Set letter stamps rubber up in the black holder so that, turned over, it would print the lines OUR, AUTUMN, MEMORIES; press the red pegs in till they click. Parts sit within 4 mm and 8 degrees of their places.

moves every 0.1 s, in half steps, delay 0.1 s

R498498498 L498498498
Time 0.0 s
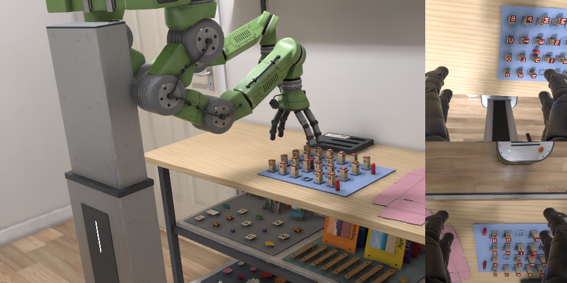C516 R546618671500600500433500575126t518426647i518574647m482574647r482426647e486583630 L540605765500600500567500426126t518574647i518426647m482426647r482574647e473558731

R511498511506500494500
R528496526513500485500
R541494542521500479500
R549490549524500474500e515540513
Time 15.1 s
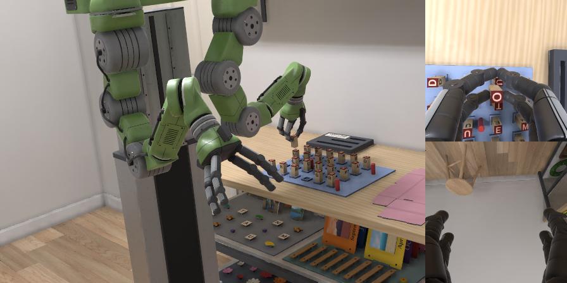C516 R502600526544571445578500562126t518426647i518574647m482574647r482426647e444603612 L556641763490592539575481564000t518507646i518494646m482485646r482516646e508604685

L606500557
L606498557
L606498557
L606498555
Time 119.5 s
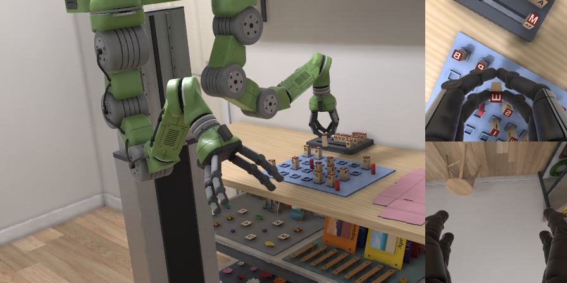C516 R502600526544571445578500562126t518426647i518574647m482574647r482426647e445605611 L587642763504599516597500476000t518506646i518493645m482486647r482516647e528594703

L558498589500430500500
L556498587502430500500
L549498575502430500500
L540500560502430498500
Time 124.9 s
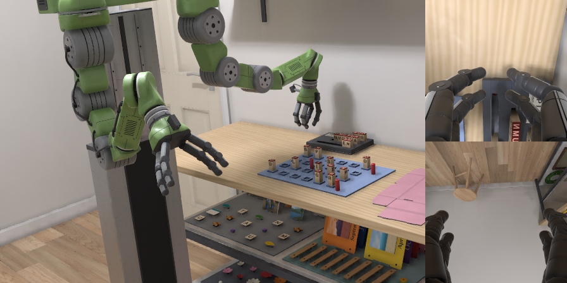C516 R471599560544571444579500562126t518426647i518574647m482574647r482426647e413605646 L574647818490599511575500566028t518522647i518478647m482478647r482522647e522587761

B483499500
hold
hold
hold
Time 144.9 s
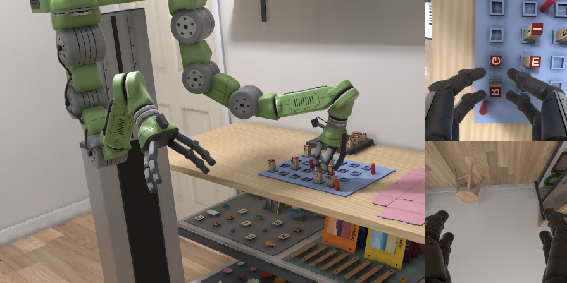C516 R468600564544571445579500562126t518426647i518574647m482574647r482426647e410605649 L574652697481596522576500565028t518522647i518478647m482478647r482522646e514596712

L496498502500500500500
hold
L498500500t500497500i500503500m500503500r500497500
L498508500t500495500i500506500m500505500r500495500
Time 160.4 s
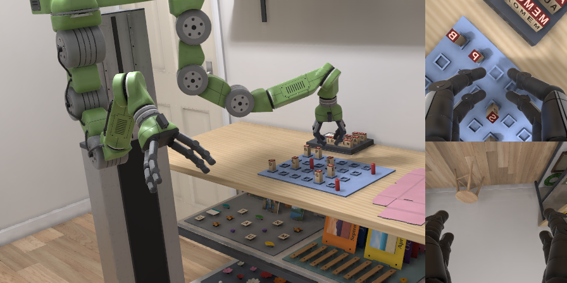C516 R468600564543571445579500562126t518426647i518574647m482574647r482426647e410606649 L586648749505596528598500481028t518522647i518478646m482478647r482522646e507599728

L484506377500570500500
L487512395498566500500
L489520425498552500500
L493524456498536500500
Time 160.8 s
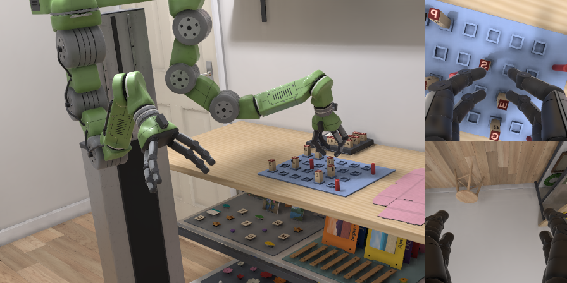C516 R467600564544571445579500562126t518426647i518574647m482574647r482426647e410606649 L583649723519595523577500436028t518522647i518478646m482478647r482522646e497601724

L497518480498518500500
L498508494498506500500
hold
hold
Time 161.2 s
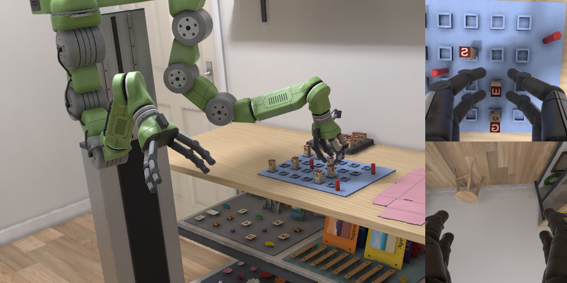C516 R468600564544571445579500562126t518426647i518574647m482574647r482426647e410606649 L582652717522596519565500424028t518522647i518478646m482478647r482522646e494602723

L498508502t500497500i500502500m500504500r500498500
L500518502500498500500t500494500i500505500m500506500r500496500
L500520502m500506500
L500514502t500494499i500505500m500506499r500496500
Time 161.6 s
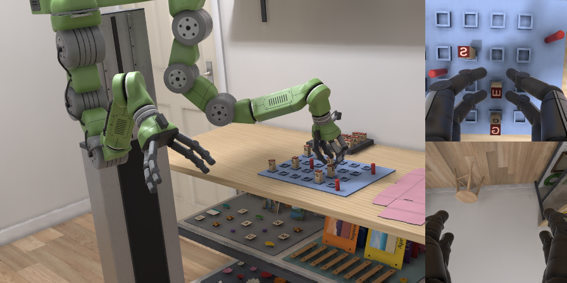C516 R467600564544571445579500562126t518426647i518574647m482574647r482426647e410606649 L582655717521596519566500425021t518518647i518481647m482482647r482520646e494603723

L498508502t500495500i500505500m500506500r500496500
L498502500t500495500i500505500m500505500r500496500
Lt500496500i500505500m500500499r500501500
Lt500495500i500505500m500500499r500501500
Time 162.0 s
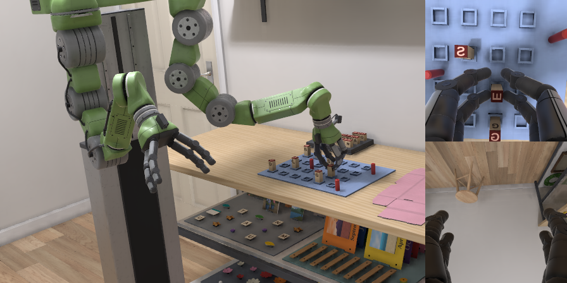C516 R468600564544571445579500562126t518426647i518574647m482574647r482426647e410606649 L582657717522596519566500425009t518512647i518487647m482486647r482517647e494603723

Lt500495500i500505500
Lt500495500i500505500
Lt500496500i500505500
Lt500499499i500503499m500503499r500497499
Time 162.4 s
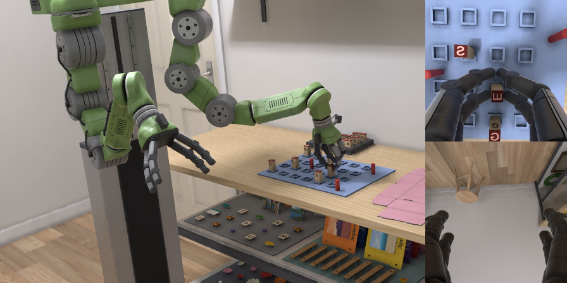C516 R468600564544571445579500562126t518426647i518574647m482574647r482426647e410606649 L583657717522596519566500425000t518506647i518492647m482485646r482519647e494603723

Lt500495497i500508496m500509497r500490497
Lt500498498i500504497m500505498r500495498
L498496502
L498488502t500498499r500496499
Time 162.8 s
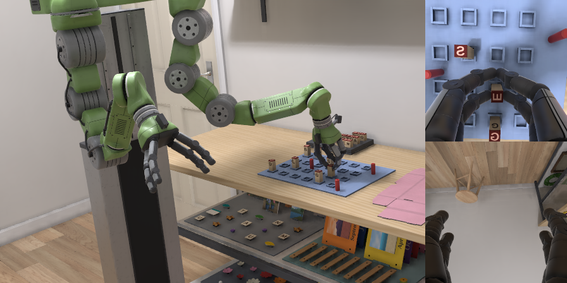C516 R468600564544571445579500562126t518426647i518574647m482574647r482426647e410606649 L582657717522596519566500425000t518506646i518493646m482487646r482517646e494603723

L498466500500498500500m500504499
L498444504500492500500
L497436518500478500500
L498440538500460500500
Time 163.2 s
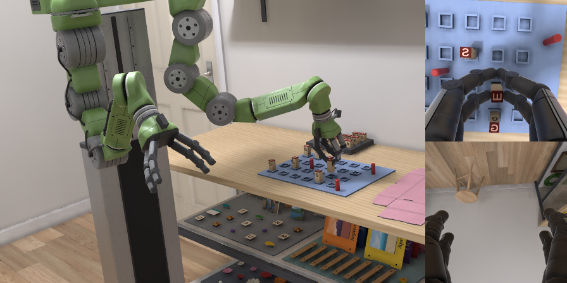C516 R468600564544571445579500562126t518426647i518574647m482574647r482426647e410606649 L583650718522596520568500426000t518506646i518493646m482486646r482517646e495602723

L502458568500450500500
L504478598500446502500
L506492622500446502500
L508496634502446500500
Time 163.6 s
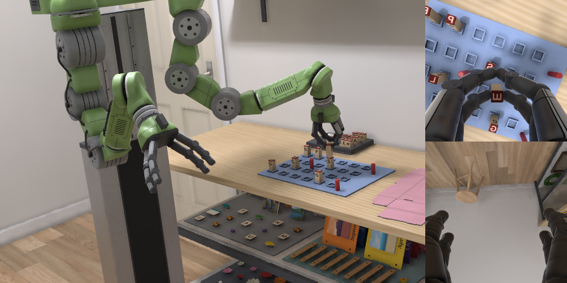C516 R467600564544571445578500562126t518426647i518574647m482574647r482426647e410606649 L583641734513596526590500457000t518506646i518493646m482486646r482517646e501598726

L507498636502446500500
L507498636502446500500
L507498636502446500500
L506498634502448500500
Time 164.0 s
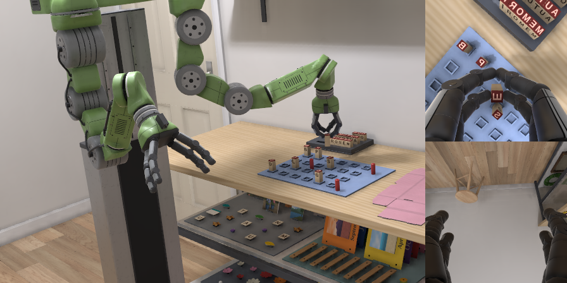C516 R468600564544571445578500562126t518426647i518574647m482574647r482426647e410606649 L585641763501596529600500495000t518506646i518493646m482486646r482517646e512595734

L506498634502446500500
L506498632502446500500
L505498616502446498500
L504500596502448498500
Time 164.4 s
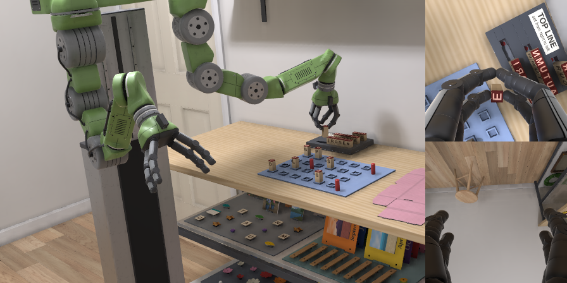C516 R468600564544571445578500562126t518426647i518574647m482574647r482426647e410606649 L587641787490596527596501530000t518506646i518493646m482486646r482517646e521591744

L500508564502452498500
L498516534502460498500
L497530512502472500500
L496538502502482500500
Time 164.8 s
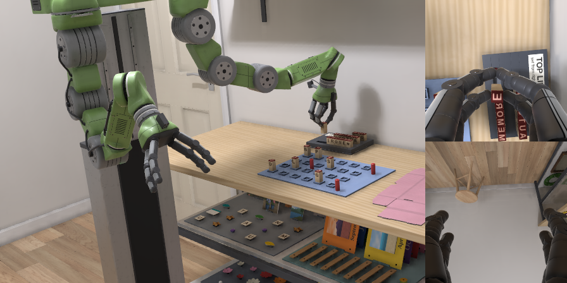C516 R468600564544571445578500562126t518426647i518574647m482574647r482426647e410606649 L588644802481596522578501563000t518506646i518493646m482486646r482517646e531585754

L496534498
L498522500500498498500
hold
hold
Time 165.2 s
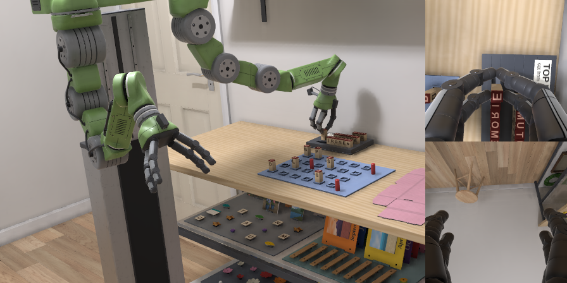C516 R468600564544571445579500562126t518426647i518574647m482574647r482426647e410606649 L588651802480596521574501567000t518506646i518493646m482486646r482517646e531586754

hold
hold
L498502496500502496500
L499508492499502492500
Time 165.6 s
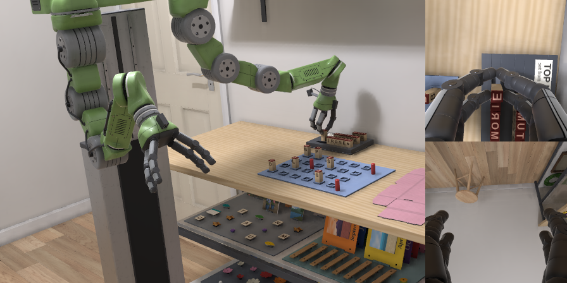C516 R468600564544571445579500562126t518426647i518574647m482574647r482426647e410606649 L588651802480596522574500567000t518506646i518493646m482486646r482517646e531587754

L497514492
L498516494
L500516496
L502514496
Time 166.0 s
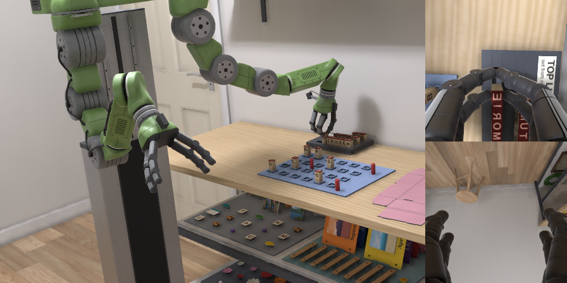C516 R468600564544571445579500562126t518426647i518574647m482574647r482426647e410606649 L588654801483596521575498566000t518506646i518493646m482486646r482517646e530589753

L500512498
L498508500
hold
hold
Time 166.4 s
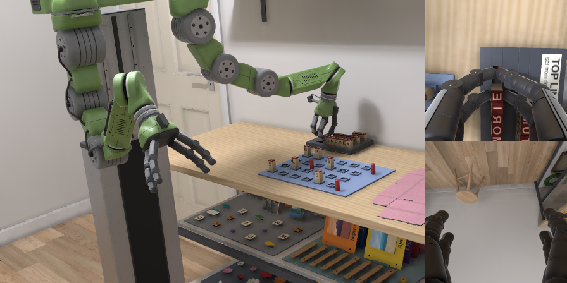C516 R468600564544571445579500562126t518426647i518574647m482574647r482426647e410606649 L589657800483596521575498566000t518506646i518493646m482486646r482517646e530589753

hold
hold
Lt500499500i500502499m500503499r500497499
L498496500t500506500i500495500m500498499r500500499
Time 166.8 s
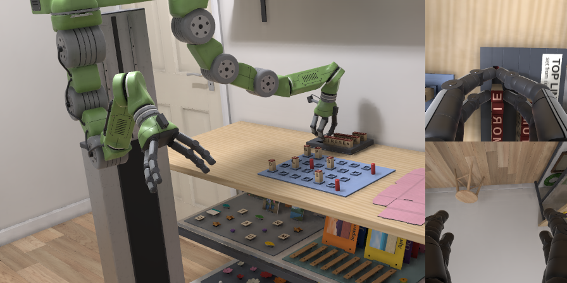C516 R468600564544571445579500562126t518426647i518574647m482574647r482426647e410606649 L589657800484596521575498566000t518506646i518493646m482486646r482517646e530589753

L498494500t500513501i500488501m500493500r500503500
L498490498t500515500i500486501m500492500r500505500
L496476494r500504501
L495462486t500504500
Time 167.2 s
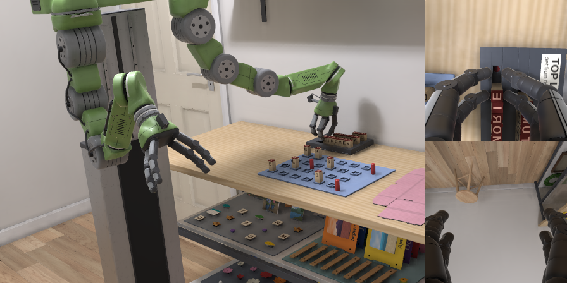C516 R468600564544571445579500562126t518426647i518574647m482574647r482426647e410606649 L589656800484596521575498566019t518518647i518484646m482481646r482520646e530589753

L494460462
L490468435
L486482405500500502500
L485492383
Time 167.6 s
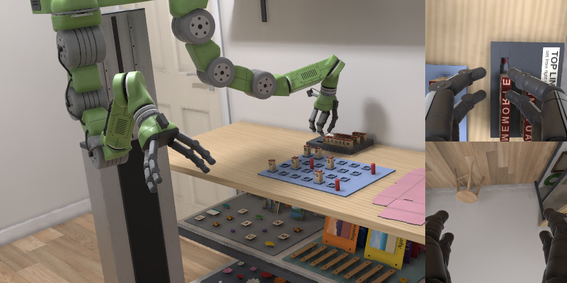C516 R468600564543571444579500562126t518426647i518574647m482574647r482426647e410606649 L587648790484596522575497566028t518522647i518478647m482478646r482522647e525592746

L486498375500502504500
L486500375
L484500375498500504500
L484502375
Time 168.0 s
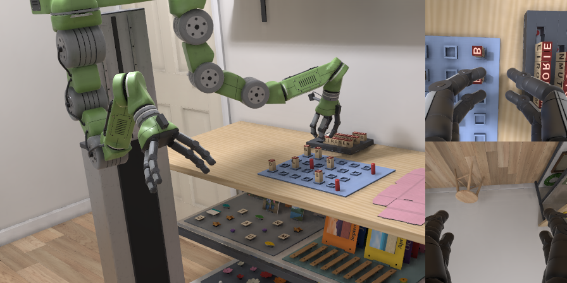C516 R468600564543571445579500562126t518426647i518574647m482574647r482426647e410606649 L584647764483596523576498565028t518522647i518478647m482478646r482522647e519595734

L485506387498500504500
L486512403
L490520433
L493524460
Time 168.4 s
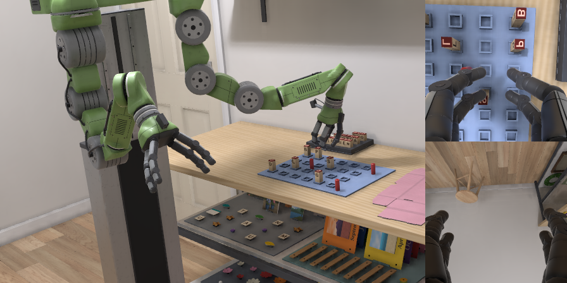C516 R468600564544571445579500562126t518426647i518574647m482574647r482426647e410606649 L581649741481596523576499565028t518522647i518478647m482478646r482522647e516597727

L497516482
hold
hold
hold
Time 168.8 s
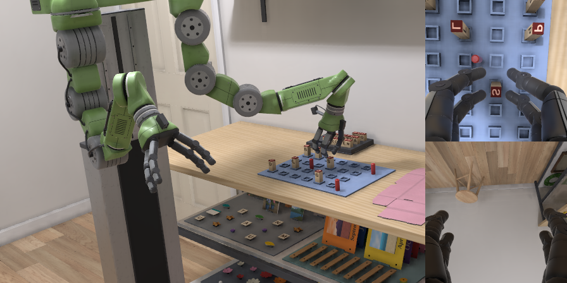C516 R468600564544571445579500562126t518426647i518574647m482574647r482426647e410606649 L581652738481596522576500565028t518522647i518478647m482478646r482522647e516598726

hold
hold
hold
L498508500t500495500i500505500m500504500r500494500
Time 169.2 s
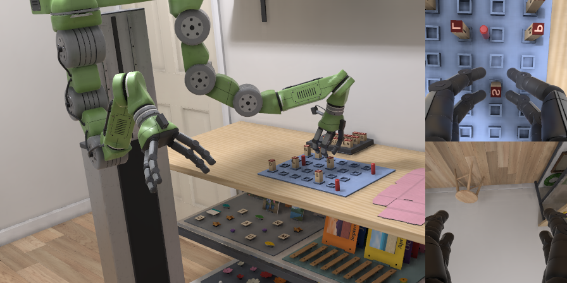C516 R468600564544571445579500562126t518426647i518574647m482574647r482426647e410606649 L581652738481596522576500565028t518522647i518478647m482478646r482522647e516598726

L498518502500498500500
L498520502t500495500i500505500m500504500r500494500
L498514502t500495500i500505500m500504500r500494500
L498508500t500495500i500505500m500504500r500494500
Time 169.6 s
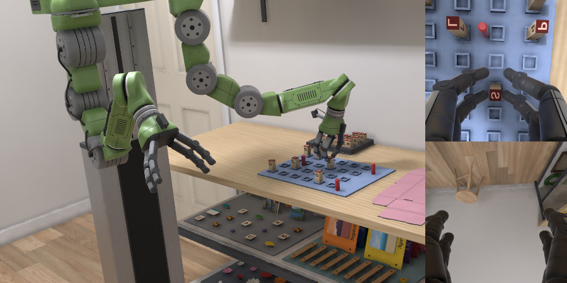C516 R468600564544571445579500562126t518426647i518574647m482574647r482426647e410606649 L581656738480596522575500566016t518515647i518484647m482482646r482515647e516599726

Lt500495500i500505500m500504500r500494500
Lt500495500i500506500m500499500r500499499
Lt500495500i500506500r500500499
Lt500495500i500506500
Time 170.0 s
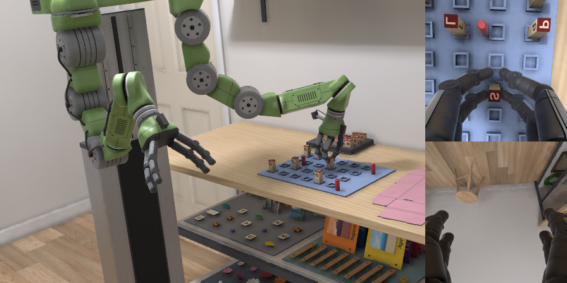C516 R468600564544571445579500562126t518426647i518574647m482574647r482426647e410606649 L581657738481596522575500566003t518509647i518490647m482481647r482514647e516599726

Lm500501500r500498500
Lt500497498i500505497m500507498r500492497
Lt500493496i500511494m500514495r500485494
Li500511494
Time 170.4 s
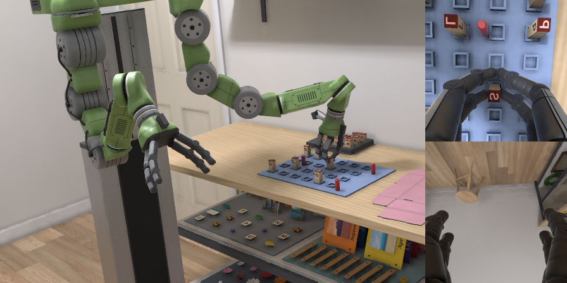C516 R468600564544571445579500562126t518426647i518574647m482574647r482426647e410606649 L581657738481596522575500566000t518506646i518494646m482482647r482512646e516599726

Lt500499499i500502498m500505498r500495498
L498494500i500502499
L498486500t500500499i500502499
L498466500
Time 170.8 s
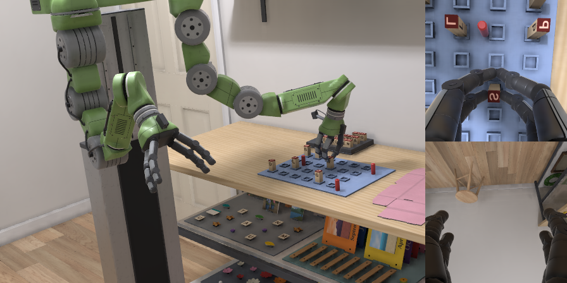C516 R468600564544571445579500562126t518426647i518574647m482574647r482426647e410606649 L581656738481596522575500566000t518507646i518493646m482482646r482513646e516599726

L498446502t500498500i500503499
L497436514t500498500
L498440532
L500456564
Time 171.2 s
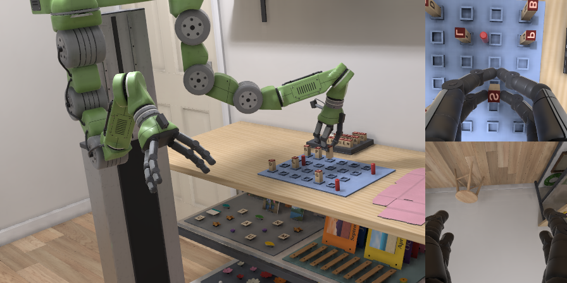C516 R468600564544571445579500562126t518426647i518574647m482574647r482426647e410606649 L581644741481596522575500566000t518507646i518493646m482482646r482513646e516594727

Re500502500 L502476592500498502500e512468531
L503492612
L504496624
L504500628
